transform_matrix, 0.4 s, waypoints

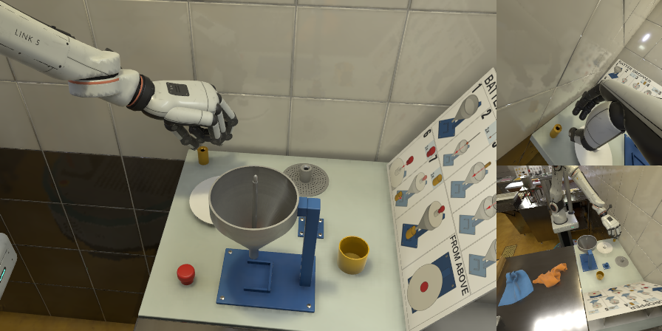R 527 418 945, 18 17 -97, 95 23 21, 29, tips 21 41 176, 34 91 178, 9 91 178, -14 57 94, -30 56 84. Base. Camera 623 -410 1621, -1 74 -67, 100 0 -1
matrix: -0.261 0.949 0.175 0.527 0.958 0.233 0.168 0.418 0.119 0.212 -0.970 0.945; gripper: 0.029; thumb: 0.021 0.041 0.176; index: 0.034 0.091 0.178; middle: 0.009 0.091 0.178; ring: -0.014 0.057 0.094; little: -0.030 0.056 0.084
base: 0.000 0.000 0.000

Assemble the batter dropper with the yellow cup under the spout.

matrix: -0.265 0.948 0.178 0.518 0.956 0.233 0.180 0.444 0.129 0.218 -0.967 0.929; gripper: 0.028; index: 0.034 0.092 0.178; middle: 0.009 0.091 0.177; little: -0.030 0.055 0.085
